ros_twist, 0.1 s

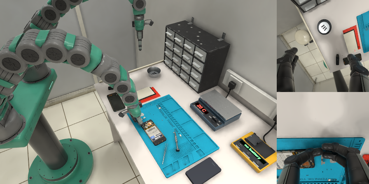R 688 -141 4, 13 6 -99, -45 90 0, 0, tips 0 -8 129, 12 6 130, -12 5 130. L 735 284 257, 0 0 -100, -5 -100 0, 126, tips 0 75 145, 12 -74 147, -12 -74 147. Camera 694 -786 819, 1 73 -68, 100 -5 -4

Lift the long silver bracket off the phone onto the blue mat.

right_twist: {linear: {x: 0.000, y: 0.000, z: 0.000}, angular: {x: 0.00, y: 0.00, z: 0.00}}
right_gripper: {position: 0.001}
right_thumb: {thumb_x: 0.000, thumb_y: -0.015, thumb_z: 0.000}
right_index: {index_x: 0.000, index_y: 0.021, index_z: 0.002}
right_middle: {middle_x: 0.000, middle_y: 0.015, middle_z: 0.000}
left_twist: {linear: {x: 0.000, y: 0.000, z: 0.000}, angular: {x: 0.00, y: 0.00, z: 0.00}}
left_gripper: {position: 0.126}
left_thumb: {thumb_x: 0.000, thumb_y: 0.000, thumb_z: 0.000}
left_index: {index_x: 0.000, index_y: 0.000, index_z: 0.000}
left_middle: {middle_x: 0.000, middle_y: 0.000, middle_z: 0.000}
